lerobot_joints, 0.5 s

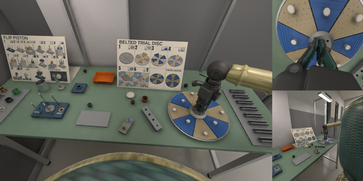R joints 100 53 76 122 -86 -86 -159, 605 -199 55, -6 -6 -100, -73 68 0, 8. Torso joints 603. Base. Head 17 47. Camera 127 22 601, 66 20 -73, 29 -96 0
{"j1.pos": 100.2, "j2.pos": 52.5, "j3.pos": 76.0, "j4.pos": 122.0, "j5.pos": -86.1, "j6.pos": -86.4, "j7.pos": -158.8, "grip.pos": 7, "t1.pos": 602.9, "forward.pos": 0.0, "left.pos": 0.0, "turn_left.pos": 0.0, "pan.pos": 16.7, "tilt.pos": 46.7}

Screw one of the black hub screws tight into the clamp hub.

{"j1.pos": 100.1, "j2.pos": 52.7, "j3.pos": 75.8, "j4.pos": 121.9, "j5.pos": -83.2, "j6.pos": -83.1, "j7.pos": -108.5, "grip.pos": 0, "t1.pos": 604.6, "forward.pos": 0.0, "left.pos": 0.0, "turn_left.pos": 0.0, "pan.pos": 16.6, "tilt.pos": 46.7}
